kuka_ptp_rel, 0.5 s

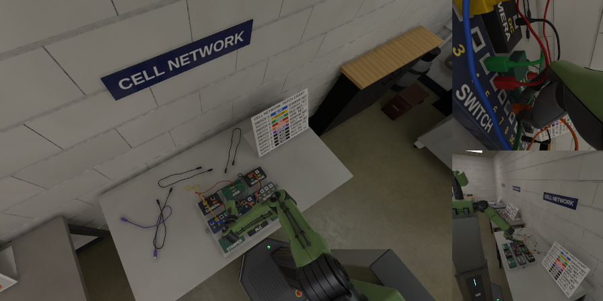R joints -32 39 90 -102 80, 51 -510 926, -74 -1 -67, 1 -100 1, 0, tips 16 36 124, 26 56 126, 7 45 63, -10 43 55. Torso joints 935. Base. Camera 257 -370 2116, -24 -35 -91, -85 53 2

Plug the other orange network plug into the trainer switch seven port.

PTP_REL {A1 0.52, A2 -0.02, A3 -0.38, A4 0.22, A5 -0.23}
GRIP(0.3)
SET_thumb({thumb_x -1.3, thumb_y -10.0, thumb_z 5.5})
SET_index({index_x -2.9, index_y 9.9, index_z 6.0})
